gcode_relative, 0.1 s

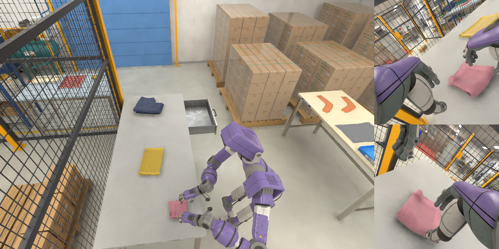R 482 62 886, 22 0 -98, 98 1 22, 56, tips 15 11 124, 21 82 125, 4 82 125, -13 83 122. L 495 209 942, 12 -15 -98, -89 42 -17, 42, tips 15 -18 124, 21 -76 126, 4 -76 126, -13 -76 122. Base. Camera 557 722 2262, -8 -73 -68, -99 11 1

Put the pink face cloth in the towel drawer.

T1 G91 G1 X1.4 Y4.4 Z-9.2 A-0.2 B-0.3 C-0.5 S56.5
T2 G91 G1 X0.0 Y0.0 Z0.0 A0.0 B0.0 C0.0 S42.3
